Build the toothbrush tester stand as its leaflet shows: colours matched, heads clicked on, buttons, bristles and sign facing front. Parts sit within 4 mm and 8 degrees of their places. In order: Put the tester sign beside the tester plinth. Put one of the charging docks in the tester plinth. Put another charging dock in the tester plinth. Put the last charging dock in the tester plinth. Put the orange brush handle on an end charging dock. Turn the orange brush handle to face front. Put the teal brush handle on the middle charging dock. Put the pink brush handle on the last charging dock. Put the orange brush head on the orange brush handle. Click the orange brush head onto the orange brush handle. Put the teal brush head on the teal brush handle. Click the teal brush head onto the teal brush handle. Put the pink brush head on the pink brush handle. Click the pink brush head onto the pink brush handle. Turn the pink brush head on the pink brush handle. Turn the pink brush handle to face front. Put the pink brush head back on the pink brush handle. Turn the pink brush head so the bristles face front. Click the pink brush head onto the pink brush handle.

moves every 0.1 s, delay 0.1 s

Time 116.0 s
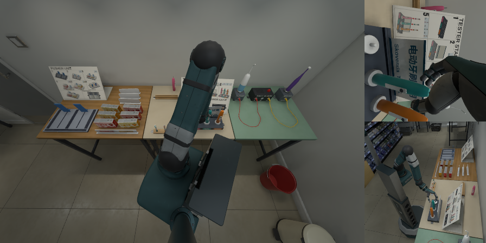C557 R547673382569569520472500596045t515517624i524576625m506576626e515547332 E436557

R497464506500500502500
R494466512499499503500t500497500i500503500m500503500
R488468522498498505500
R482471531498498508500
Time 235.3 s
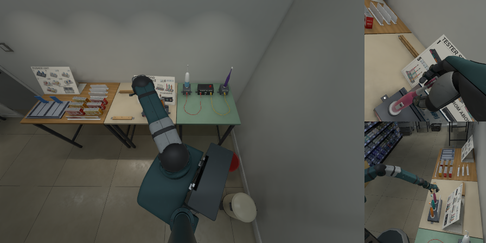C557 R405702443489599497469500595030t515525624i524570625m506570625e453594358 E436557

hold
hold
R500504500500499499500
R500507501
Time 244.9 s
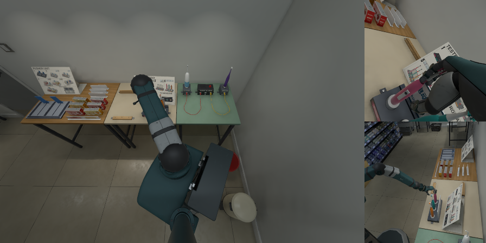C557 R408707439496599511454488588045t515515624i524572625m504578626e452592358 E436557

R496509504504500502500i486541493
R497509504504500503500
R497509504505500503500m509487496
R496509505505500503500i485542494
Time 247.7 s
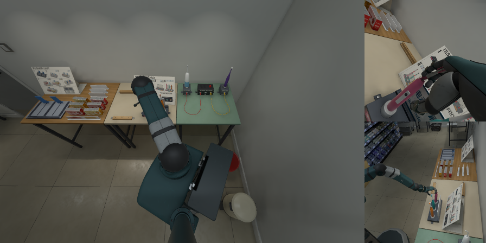C557 R407708440491598520455478587050t515515624i526590625m505571624e452594358 E436557

Ri485490499m517520500
Ri485488499m518522500
Ri485487499m518523500
Ri485485499m518524499
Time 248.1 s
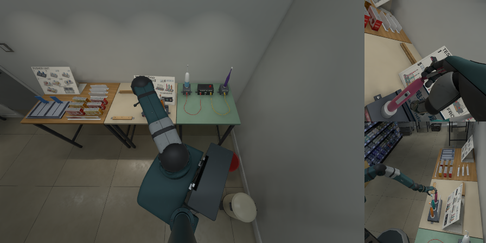C557 R407708440491598520455478587050t515515624i527587625m506571625e452594358 E436557

Ri486485499m518525499
Ri487488498m519526498
hold
Rm517525498
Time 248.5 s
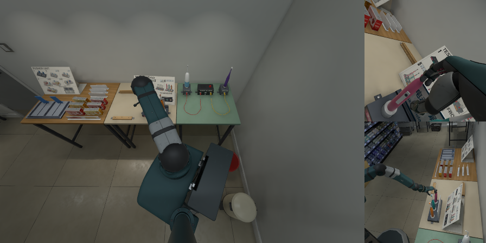C557 R407708440491598519455479587044t515515624i524573625m507575625e452594358 E436557

Ri489502500
Ri489507501m516524499
Ri489510501m516524499
Ri489512500m515524499
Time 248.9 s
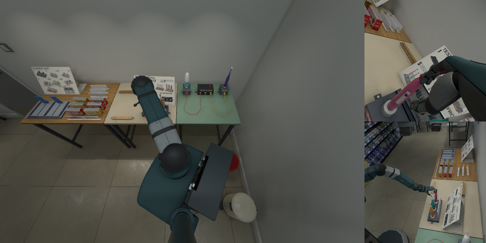C557 R407708440492598519455479587042t515515624i522567624m508578624e452593358 E436557

Ri489514500
Ri489516500m514523500
Ri489518500
Ri489519499m513523501
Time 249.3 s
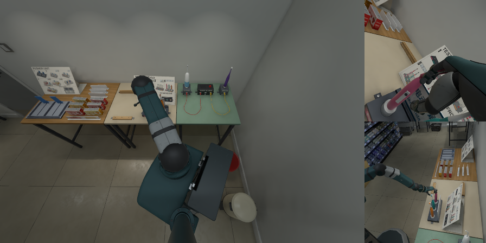C557 R407707440492598519455479587044t515515624i522569625m508579624e452593358 E436557

Ri489520499m513522501
Ri489521498
Ri490522498m513521502
Ri490523498m513521502
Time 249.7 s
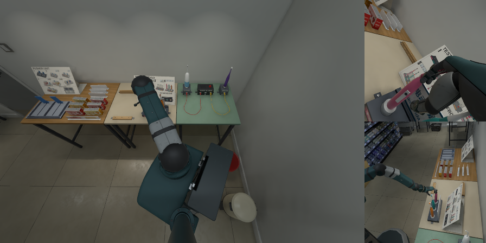C557 R408707440492598519455480587046t515515624i522571625m507580624e452593358 E436557

Ri490524497m513520502
Ri490524497
Ri490525497m512519502
Ri491526497m513518502
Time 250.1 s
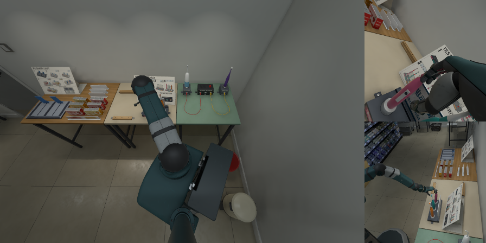C557 R408707440493598518455480587047t515515624i522573625m506581626e452593358 E436557

Ri491527497m513517502
Ri491527497m512515501
Ri491527497m512513500
Ri492527496m512511499
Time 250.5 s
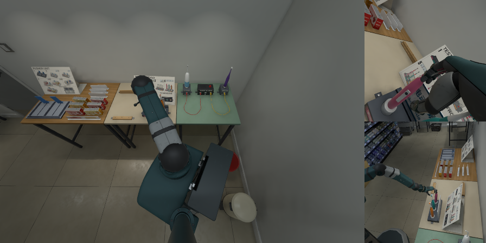C557 R407707440492598518455480587050t515515624i522575625m506584628e452593358 E436557

Ri492527496m512510499
Ri492528496m511509499
Rm511509500
Ri493529496m511508500
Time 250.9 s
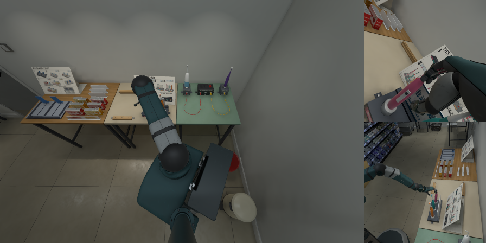C557 R407707440492598519455480587050t515515624i523576625m507583627e452593358 E436557

Rm511507500
Rm510506500
Ri493529496m510505500
Rm510505500
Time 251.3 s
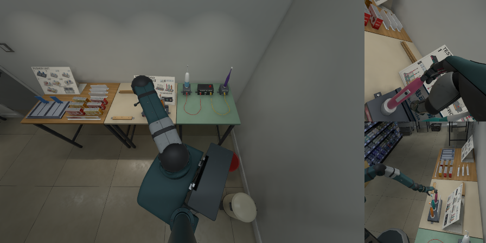C557 R408707440492598519455480587049t515515624i523577625m506582626e452593358 E436557

Ri493530496m510504500
hold
Rm510504501
Rm509504501
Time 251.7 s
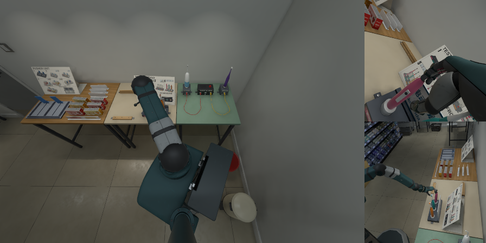C557 R408707440492598519455480587050t515515624i524580626m507580625e452593358 E436557

Ri493526495m509505502
Ri492525495
Rm509505502
Ri492524495
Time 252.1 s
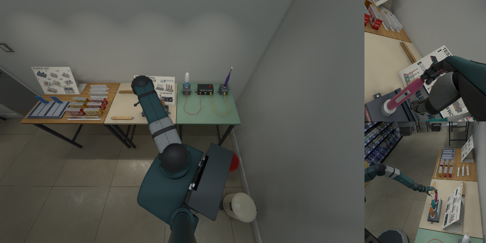C557 R407707440492598519455479587050t515515624i524580626m507579625e452593358 E436557

Ri492524495
Ri492523496
hold
Rm508505502
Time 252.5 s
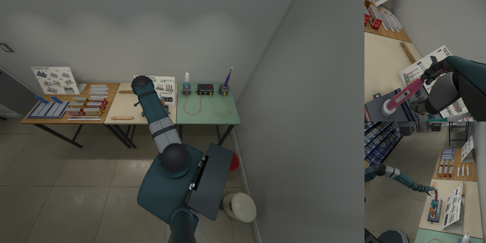C557 R407707440492598520455479587050t515515624i524580625m507578625e452593358 E436557

Ri491522496
hold
Ri492520497
hold
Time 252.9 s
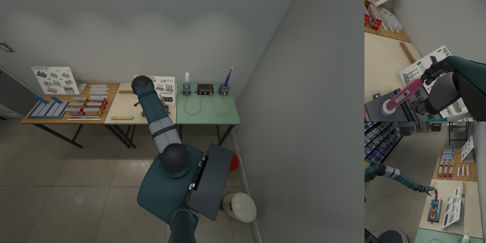C557 R408707441492598520455479587049t515515624i524581625m507578625e452593358 E436557

Ri492520497
Ri492519497
Rm508506503
Ri492518498
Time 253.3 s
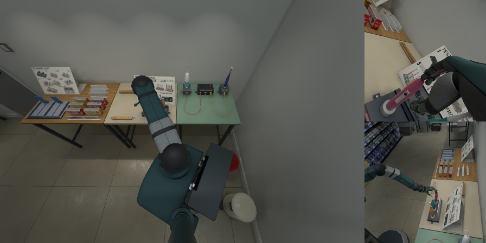C557 R408707441492598520455479587049t515515624i524581625m507578625e452593358 E436557

hold
Ri492517498m508507502
hold
Ri491516498
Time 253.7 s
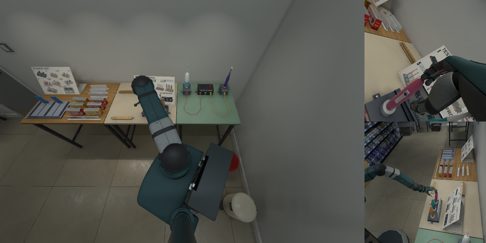C557 R408707441492598520455478587049t515515624i524581625m506577626e452593358 E436557

Ri491515498m508508501
Rm509509501
Ri492514499
hold
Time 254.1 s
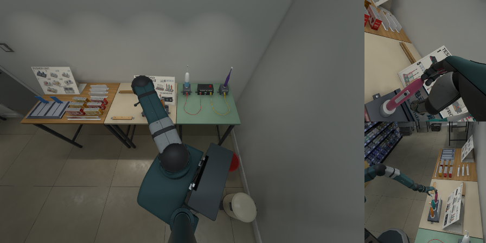C557 R407707441492598520455478587049t515515624i524581625m506576626e452593358 E436557

Ri491513499m509510501
hold
Ri491512498m509510500
Ri491511498m510511500
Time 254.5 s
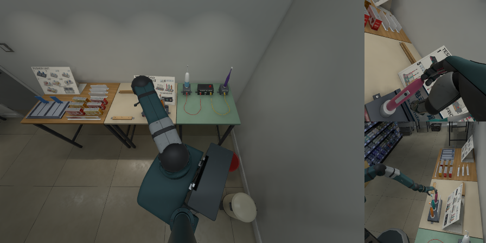C557 R407707440492598520455478587049t515515624i524581626m506577626e452593358 E436557

Ri491510498
hold
Ri491510499
Ri491509499
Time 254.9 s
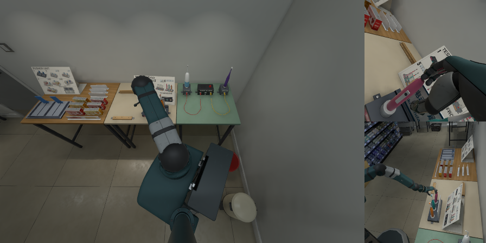C557 R407707440491598520455478587049t515515624i524581625m506577625e452593358 E436557

Rm511511500
hold
Ri491508500
Rm512511500
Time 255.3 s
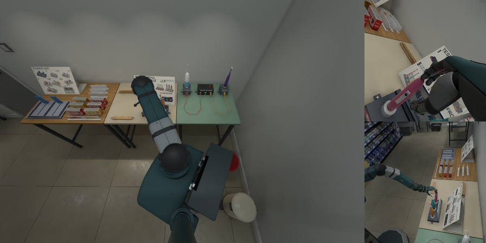C557 R407707440491598520455478587049t515515624i524580625m506578625e452594358 E436557

Ri491508500
Ri491507500
hold
hold
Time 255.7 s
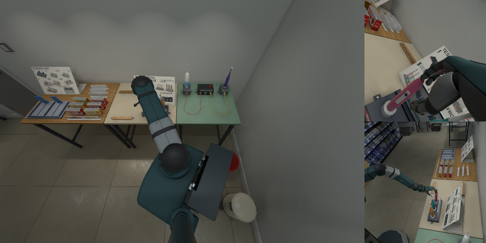C557 R407707440491598520455478587049t515515624i525580626m506578625e452594358 E436557

R498507500500500500500i490506499m513511500
R499506499498500499500
R499505499497500498500
R499504498497500498500i490504499
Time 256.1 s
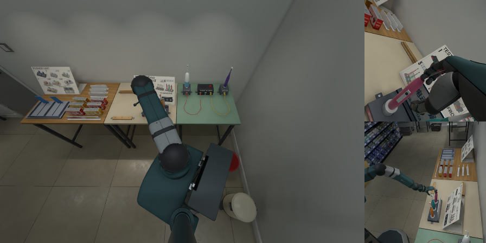C557 R407707439492598517455481587051t515515624i525582626m506580626e452593358 E436557

R500504498497500498500i490502500m513508500
R500503497496500498500i489500500m512506500
R500503497496500498500m512504500
R499503497496500498500i489498499m512501500
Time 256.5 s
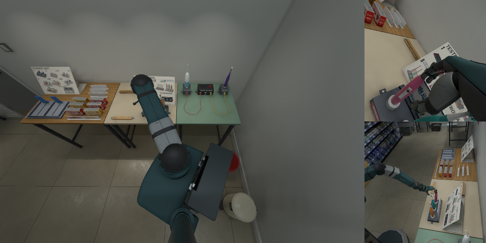C557 R408707438496599511454488588054t515515624i524582626m507585626e452592357 E436557

R499502497496500498500i491500499m510499499
R500502497496500498500m508496499
R500502497495500498500i493503499m508494499
R500501497495500497500m507492499
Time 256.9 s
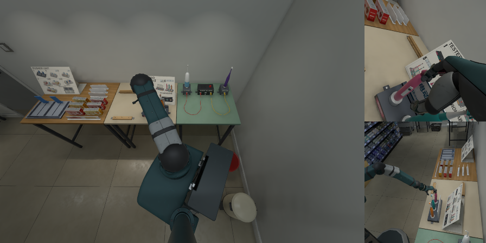C557 R409706436498600505454494589052t515515624i522577626m509587626e453590357 E436557

R500501496495500497500m506491499
R499502496496500498500i495507499m505489499
Ri496510500m503487499
Ri498512500m502485499
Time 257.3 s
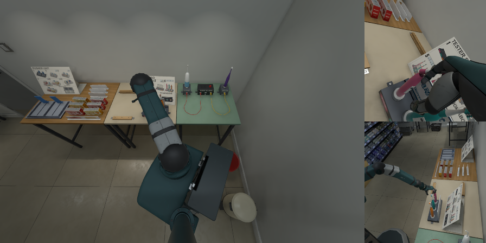C557 R409706435501600500454501589050t515515624i519571625m512588626e453590357 E436557

Ri499514500m501483498
Ri500515500m500482498
Ri500516499m499481497
Ri501518499m498480497
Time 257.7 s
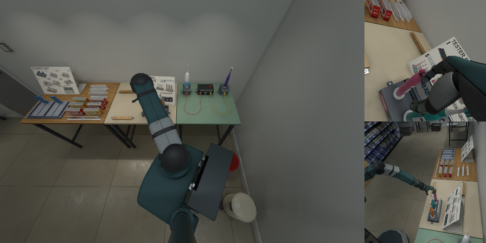C557 R409706435501600500454500589049t515515624i519572625m512586626e453590357 E436557

Ri501519499m498479497
Ri502521500m498479497
Ri502521500m499480497
Ri501521499m499481496
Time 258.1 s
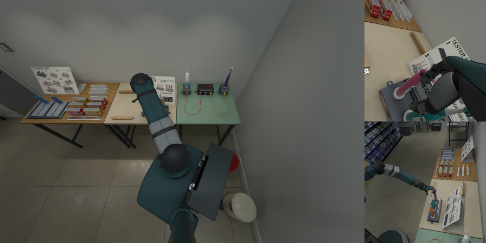C557 R409706435501600500454501589047t515515624i521575625m508580625e453590357 E436557

Ri501519499m500485497
Rm500492498
Ri499509499m501496500
R499501500499500500500i498505499m501500501
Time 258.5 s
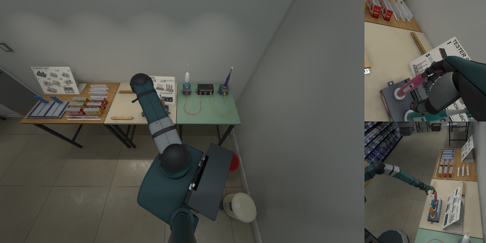C557 R409706435501600500454501589047t515515624i525588625m506567623e453590357 E436557

Ri498501499m501502501
Ri498499500m501504501
Ri498497500m502506501
Ri497495501m502507501
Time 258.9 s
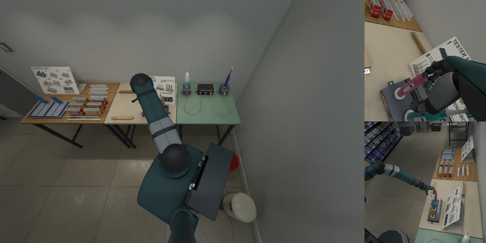C557 R409706435501600499454502589049t515515624i525588625m506569624e453590357 E436557

Ri497494501m502508501
Ri497493501m502508501
Ri498493500m502508501
Ri498494500
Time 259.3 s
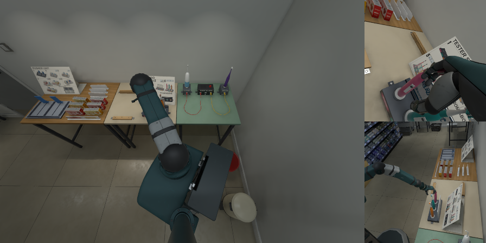C557 R409706435501600499454502589049t515515624i524583626m507575625e453590357 E436557

Ri498494500m502506501
hold
hold
Rm501504500
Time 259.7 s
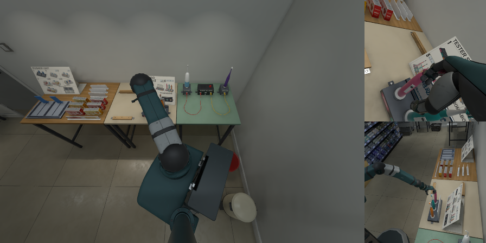C557 R409706435502600499454502589048t515515624i523577626m507579626e453590357 E436557

hold
hold
hold
Ri499501500
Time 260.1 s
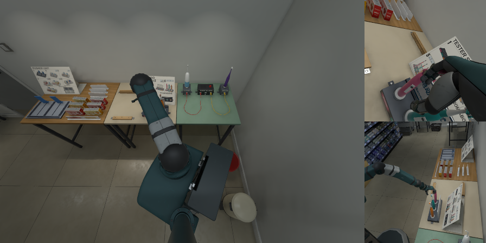C557 R409706435502600499454502589048t515515624i523576626m507580626e453590357 E436557

Ri499501499m501502499
hold
Ri500502500m500501500
hold
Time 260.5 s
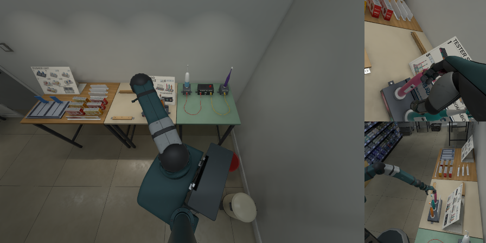C557 R409706435502600499454502589048t515515624i523576625m507580625e453590357 E436557

Ri500503500
Rm501500500
hold
Rm501499500
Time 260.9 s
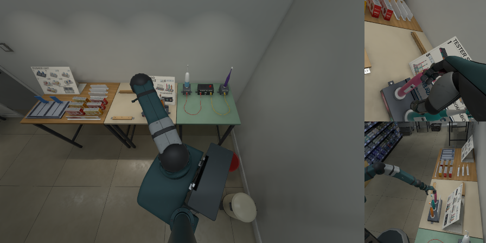C557 R409706435502600499454502589049t515515624i523577625m506580625e453590357 E436557

Ri500503500
hold
Ri500503501m501499500
hold
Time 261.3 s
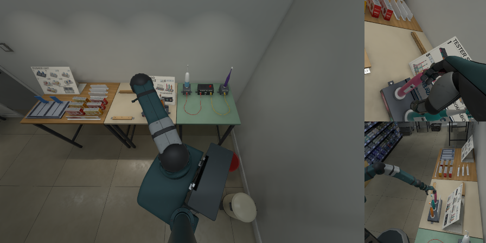C557 R409706435502600499454502589049t515515624i524578625m506579625e453590357 E436557

hold
hold
hold
hold
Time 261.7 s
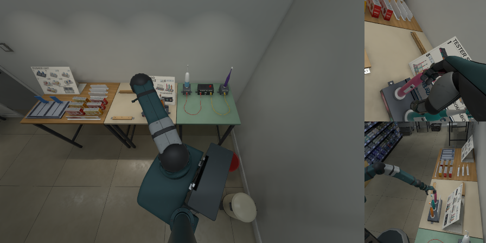C557 R409706435502600499454502589049t515515624i524579626m506579625e453590357 E436557

Rm502499500
hold
Ri499501499
hold
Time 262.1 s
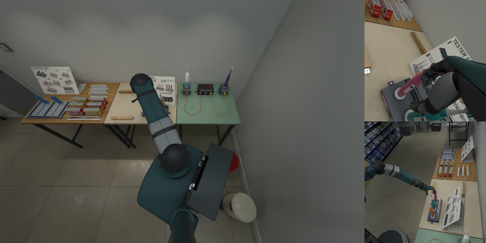C557 R409706435502600499454502589049t515515624i524579626m507579625e453590357 E436557

Rm501499500
hold
hold
hold
